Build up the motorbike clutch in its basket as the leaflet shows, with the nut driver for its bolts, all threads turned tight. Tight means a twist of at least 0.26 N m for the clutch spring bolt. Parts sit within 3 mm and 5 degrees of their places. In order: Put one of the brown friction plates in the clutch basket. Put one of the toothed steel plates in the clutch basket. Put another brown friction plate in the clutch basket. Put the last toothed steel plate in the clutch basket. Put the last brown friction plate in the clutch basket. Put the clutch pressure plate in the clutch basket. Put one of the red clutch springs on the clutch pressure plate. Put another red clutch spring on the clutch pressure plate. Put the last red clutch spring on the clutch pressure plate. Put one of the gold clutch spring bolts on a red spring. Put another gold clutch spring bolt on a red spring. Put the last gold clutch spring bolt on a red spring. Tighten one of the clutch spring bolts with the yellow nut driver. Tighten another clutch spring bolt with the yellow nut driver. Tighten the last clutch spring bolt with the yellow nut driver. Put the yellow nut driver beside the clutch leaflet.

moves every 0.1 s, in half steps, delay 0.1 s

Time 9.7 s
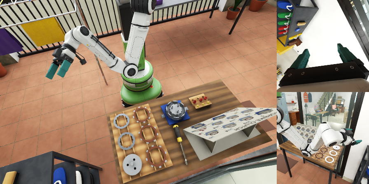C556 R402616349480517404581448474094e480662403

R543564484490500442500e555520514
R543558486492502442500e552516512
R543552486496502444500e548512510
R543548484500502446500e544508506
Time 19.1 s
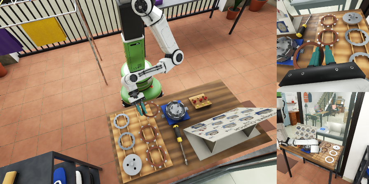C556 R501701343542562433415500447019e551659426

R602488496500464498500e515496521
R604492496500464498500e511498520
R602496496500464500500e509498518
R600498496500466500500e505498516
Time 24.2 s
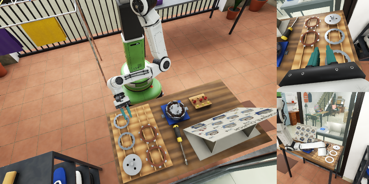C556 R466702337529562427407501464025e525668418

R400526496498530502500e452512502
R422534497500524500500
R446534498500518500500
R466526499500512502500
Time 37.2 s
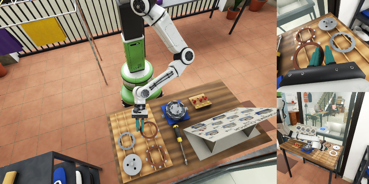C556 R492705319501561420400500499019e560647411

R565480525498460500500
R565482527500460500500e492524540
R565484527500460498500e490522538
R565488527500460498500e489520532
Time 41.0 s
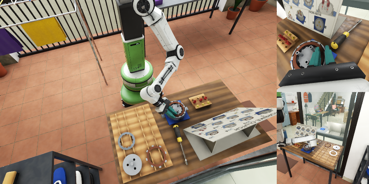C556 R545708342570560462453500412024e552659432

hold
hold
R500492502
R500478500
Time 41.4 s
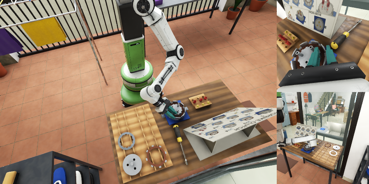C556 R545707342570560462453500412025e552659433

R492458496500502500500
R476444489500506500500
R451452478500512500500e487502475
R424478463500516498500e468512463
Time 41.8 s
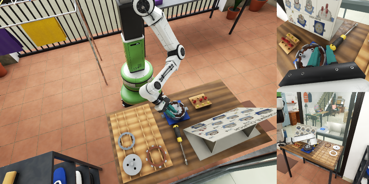C556 R541698340569560460450500413025e552658430

R404500454500520498500e454518454
R396508452500522500500e448518454
R396506452498522500500e446516458
R396506452498524500500e446512458
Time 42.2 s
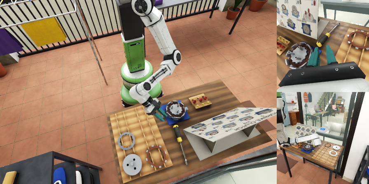C556 R524698332564560452440500420025e544661422

R396508452498524500500
R396508452498524500500
R396508450498524500500
R396508452500522500500
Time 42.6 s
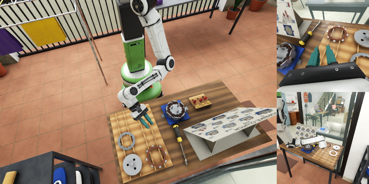C556 R502699321555559442427500431025e533663413

R394508451500522500500
R394508451498524500500
R398510452498524500500
R400516452498524500500
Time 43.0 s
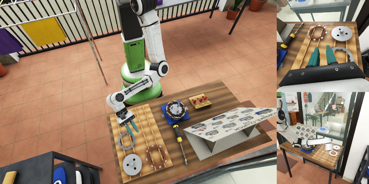C556 R477702310544559432416500445025e519660398

R410524458498522500500
R429534467500518502500
R453534478500514502500
R473524485500510502500
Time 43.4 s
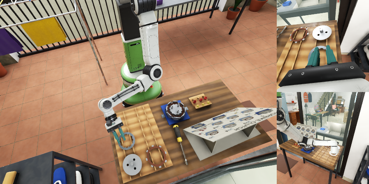C556 R460708302535559427410501457025e509656390

R484514491
R494506496500504500500
hold
hold
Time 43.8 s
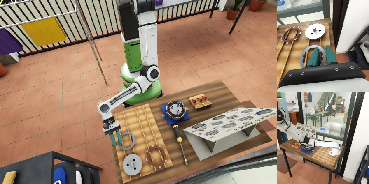C556 R457711301532559426408500461025e508656389

hold
hold
R502510500500500500496
R502522500
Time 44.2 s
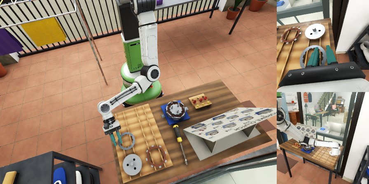C556 R457711301532559426408500461025e508656389

R502526500
R500522500
R500516500
R498508500
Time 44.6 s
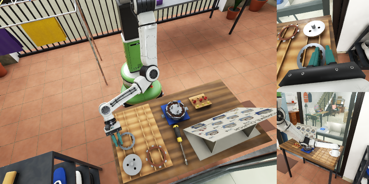C556 R458716300532559425408500461021e507656389

R494502498
R488500495
hold
R496504500
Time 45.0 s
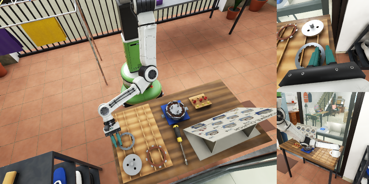C556 R456717300532559425408500461021e505656388

hold
R500500500
hold
hold
hold
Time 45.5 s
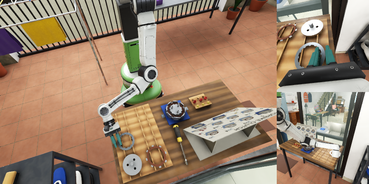C556 R456717300532559426408500461021e505656388

R500500500500500500496
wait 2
R500498500500500500496
hold
R500498500500500500496
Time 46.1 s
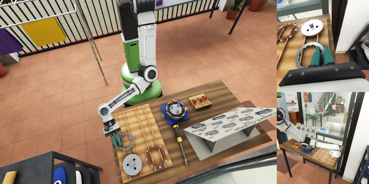C556 R456717300532559426408500461014e505655388

hold
R500500500500500500496
R500490500
R500474502
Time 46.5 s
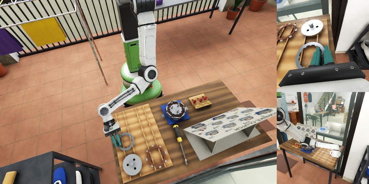C556 R456717300532559426408500461014e505655388

R508454504498498500500
R524442511498494500500
R551446522500488500500
R578466537500482500500
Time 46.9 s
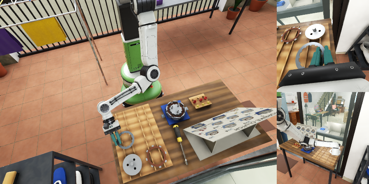C556 R459707301533558426409500459014e512657391

R598480546500478500500
R604486550500478500500
R606486549500476498500
R604488548500476498500
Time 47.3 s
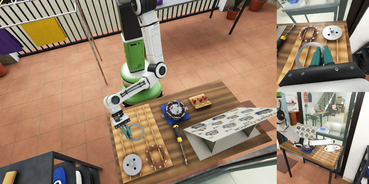C556 R477703310542559431415499448014e521661401

R604488550500476498500
R606488551500476500500
R606488551500474498500
R606488551502474498500
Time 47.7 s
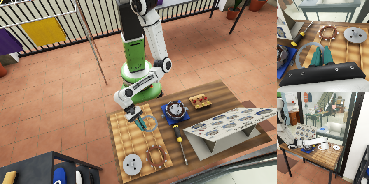C556 R498700320553559438424499434014e531664414

R604490550502476500500
R606494551500476500500
R604500550500476498500
R604502550502476498500e548486544
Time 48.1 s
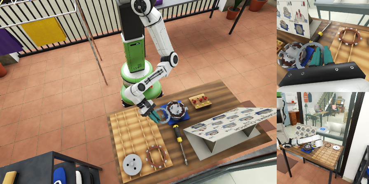C556 R523698332564558450438499421014e545661425

R594502546502478500500e540486544
R578502539500482500500e532488537
R559502531500486500500
R539502520502490500500
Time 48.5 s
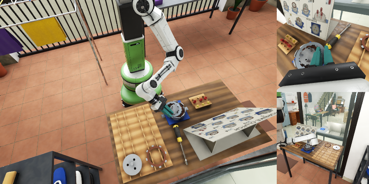C556 R541699341570558459450499413014e553659433

R522500511
hold
hold
hold
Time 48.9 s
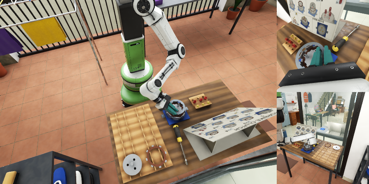C556 R545699343571559462453500412014e554658434

hold
hold
R502514500500498500500
R502530500
R500534500
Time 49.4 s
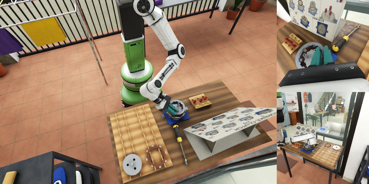C556 R546702343572559463454500411014e553659433

R500528500
R500522500
R500518502
hold
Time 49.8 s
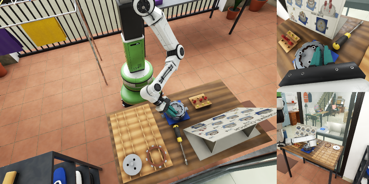C556 R546707343572559463454500411014e552659433

R500502500
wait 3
R500500500500500500510
R500500500500500500506
hold
hold
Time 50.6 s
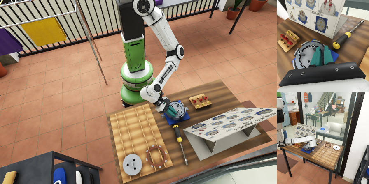C556 R546708343572559463454500411014e552659433

hold
hold
R500492502
R500476502e500500504
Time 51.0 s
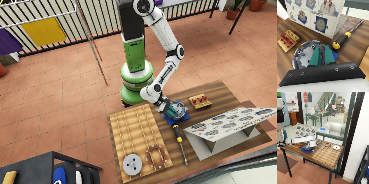C556 R546708343572559463454500411020e552659433

R496458494
R489446482498506500500
R472454459498514500500
R455476432500522498500
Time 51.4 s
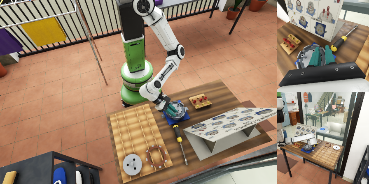C556 R543698339570559459450499414020e553658431

R442498415500528498500e474506447
R436508411498530500500e472504449
R436510411498530500500e474498445
R436510409498532500500e478492441
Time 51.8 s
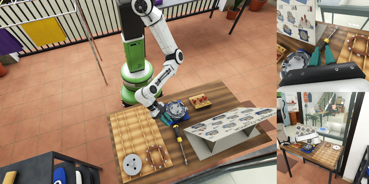C556 R530698321561558446433500425020e547659419

R436510409498532500500e480488441
R436510411498532500500e483484437
R434510411498532500500e483480435
R436510411498532500500e481476435
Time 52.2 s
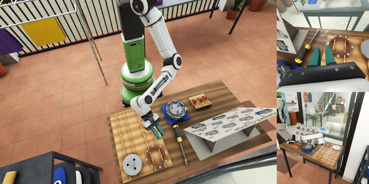C556 R517701302547557433418500442020e543656405

R438514413500532500500e479474435
R439522417500532500500
R447530430498530500500
R458534446498524500500
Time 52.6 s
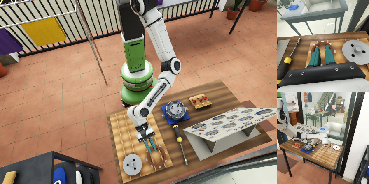C556 R504705284532557424408500461020e537650392

R471530465500518502500
R483522477500512502500
R493514488
R496506496500504500500
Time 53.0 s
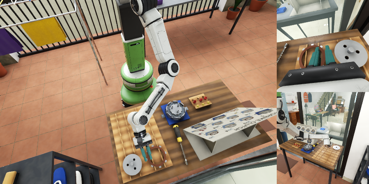C556 R500710279525557422405500469020e534649388

hold
hold
hold
hold
R502512500500500500506
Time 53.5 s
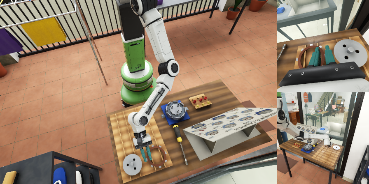C556 R500710279524557422404500471020e534648388

R502524500
R500528500
R500522500
R500516500
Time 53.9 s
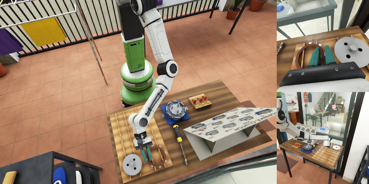C556 R500715279524557422404500471021e533649388

R500508500
R496504500
hold
R496502500
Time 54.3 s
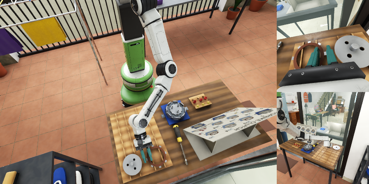C556 R500717278524557422405500470026e531649387

R496504500
hold
hold
R496504500500502502496
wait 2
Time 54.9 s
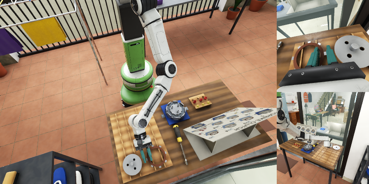C556 R500717278525557421404500470026e531649387

R494504500500500502496
hold
R498502500500502500496
hold
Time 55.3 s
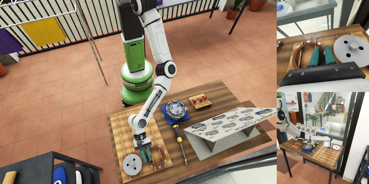C556 R499717278524557421404500470019e531649387

R502498500500500500496
R500490500
R500472500
R506454508500498500500
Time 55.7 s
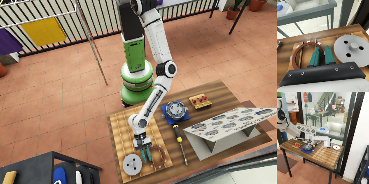C556 R499716279524557421404500471019e532649387

R517440521500492500506
R534442543500482500500
R553460570500472500500
R566474589500468500500
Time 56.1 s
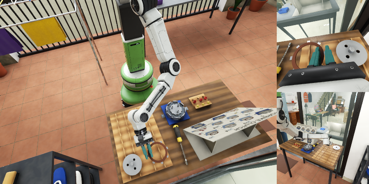C556 R504705285531557424407500463019e540651395

R570478593500464500500
R570480595500464498500
R570482597500464498500
R572486597500462500500
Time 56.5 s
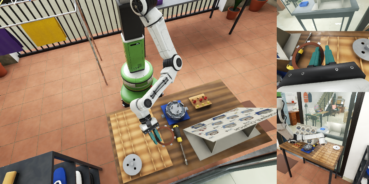C556 R519700305548557433419500442019e545657411

R572490597500462500500
R570496597500462498500
R570500597500464498500
R562502591502466498500
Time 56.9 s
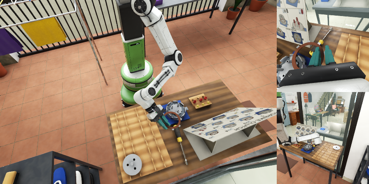C556 R532698323562557446434499425019e548659422

R553502578502472500500
R540502558502478500500e507502534
R528502537500484500500e501502524
R513502521e499502512
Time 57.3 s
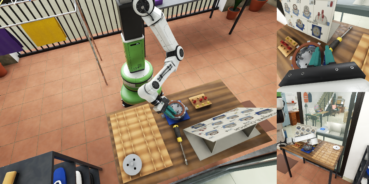C556 R543699340572557460452500412019e551660432

R506500508500496498500
hold
hold
hold
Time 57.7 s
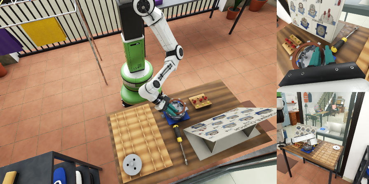C556 R545699341573557462454500411019e551660433

hold
R500514502498502504500
R500528502494504506500
R502534502494504504500
R500530500496502502500
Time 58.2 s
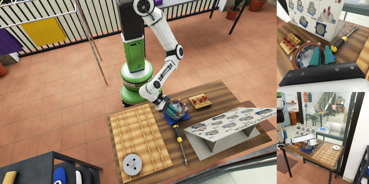C556 R545703342571557459453496412019e552660435

R500522500
R500516500
R500508502
hold
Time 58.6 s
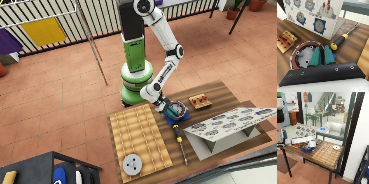C556 R545707342571557458452495412019e551660435

R500500500
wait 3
R498498500500500500510
R500498500500500500506
R500500500
hold
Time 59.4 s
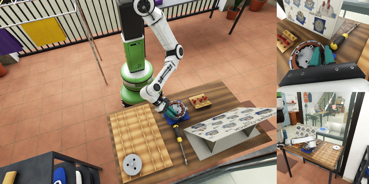C556 R545707342571557458452495412019e551660435

hold
hold
hold
hold
R500490500
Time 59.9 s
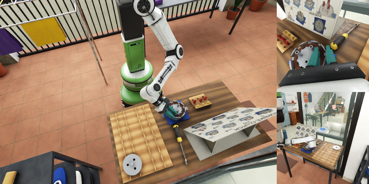C556 R545707342571557458452495412024e551660435

R500476500
R494458494500504500500e506496500
R483444483500510500500e506494494
R469448465500520500500e507494480
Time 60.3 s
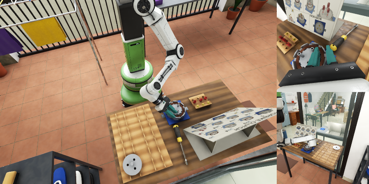C556 R544701341570557457450495413025e552659434

R452472444500530498500e503494468
R441492433500536498500e500494462
R437498431500538498500e498492460
R437500431498538498500
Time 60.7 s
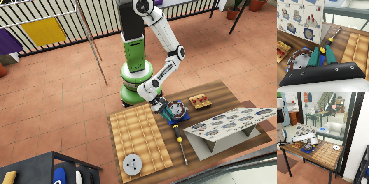C556 R533696329559557443433496426025e553658427

R435500429498538500500
R435502431500538500500
R435502431500540498500
R435502433498540498500e500482454
